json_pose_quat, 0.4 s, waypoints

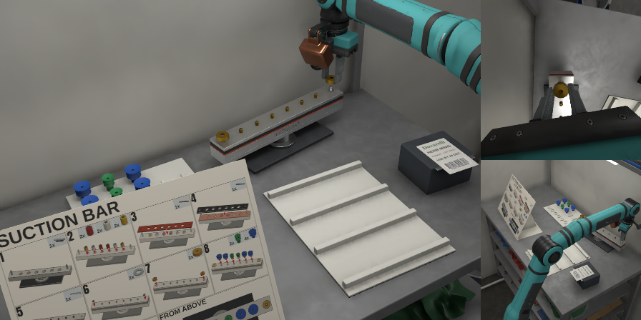R 860 -141 133, 0 0 -100, -98 -18 0, 27. Base. Camera -31 877 849, 63 -50 -59, -65 -76 -4
{"arm": {"position": [0.860, -0.141, 0.133], "rotation": [0.001, -0.769, 0.639, 0.001], "gripper": 0.027}, "base": [0.000, 0.000, 0.000]}

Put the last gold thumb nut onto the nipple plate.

{"arm": {"position": [0.860, -0.141, 0.130], "rotation": [0.001, -0.769, 0.639, 0.000], "gripper": 0.001}, "base": [0.000, 0.000, -0.001]}
